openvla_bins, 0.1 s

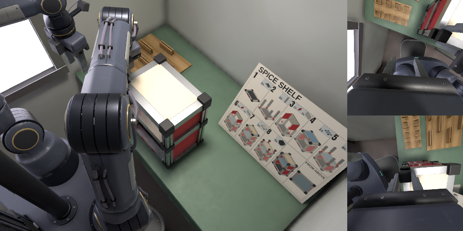R -160 -128 839, -11 41 91, 76 -55 34, 32. L -288 -156 809, 0 53 85, 81 50 -31, 48. Base. Camera 1746, 0 -53 -85

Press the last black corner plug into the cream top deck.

128 128 128 128 128 128 0 128 128 128 128 128 128 112 128 128 128
